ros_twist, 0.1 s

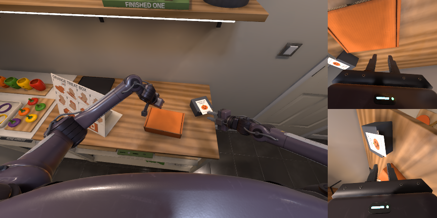R 513 -280 127, 64 51 -58, -61 -11 -78, 26. L 567 40 158, 34 -17 -93, 46 89 0, 32. Base. Head 0 56. Camera 127 -3 772, 56 0 -83, 0 -100 0

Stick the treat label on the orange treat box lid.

right_twist: {linear: {x: 0.025, y: -0.078, z: -0.068}, angular: {x: -0.04, y: -0.67, z: 0.21}}
right_gripper: {position: 0.026}
left_twist: {linear: {x: 0.027, y: -0.041, z: -0.002}, angular: {x: 0.09, y: 0.15, z: -0.11}}
left_gripper: {position: 0.032}
cmd_vel: {linear: {x: 0.000, y: 0.000}, angular: {z: 0.00}}
head: {pan: 0.00, tilt: 0.00}
